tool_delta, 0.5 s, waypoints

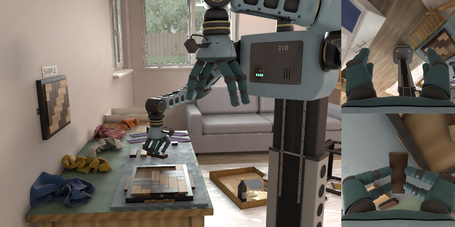R -67 432 1232, 0 100 1, -59 1 -81, 20, tips 19 -17 109, 19 19 109, -19 18 109, -19 -18 109. L 100 95 661, 0 100 0, -66 0 75, 112, tips 19 66 131, 19 -66 131, -19 -66 131, -19 66 131. Camera 491, 0 20 98, 100 2 0

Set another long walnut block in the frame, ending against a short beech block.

R570563501499500437485t500506496i500488492m500489493r500511493 L500500500500500500500
